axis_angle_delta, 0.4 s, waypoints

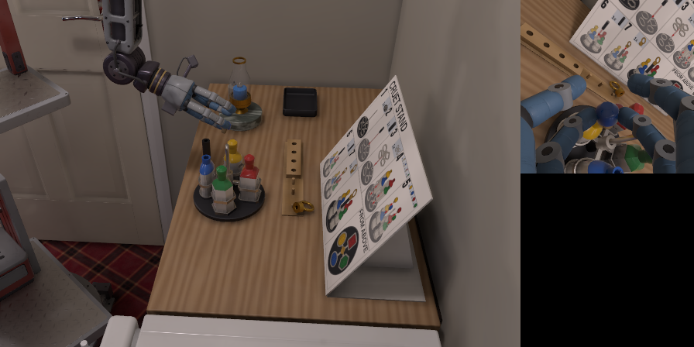R 429 483 175, 75 49 -45, 65 -42 63, 36, tips 18 -26 147, 18 26 147, -18 16 150, -18 -17 151. Base. Camera 1194 -200 827, -54 56 -62, 72 69 0

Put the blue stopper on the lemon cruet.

position: 0.9 -5.6 -0.4; rotation: 0.88 0.09 -0.47 34.8; thumb: 0.0 -0.1 0.0; index: 0.0 0.0 0.0; middle: 0.0 -1.7 -0.6; ring: 0.0 1.7 -0.6
base: 0.0 0.0 0.0
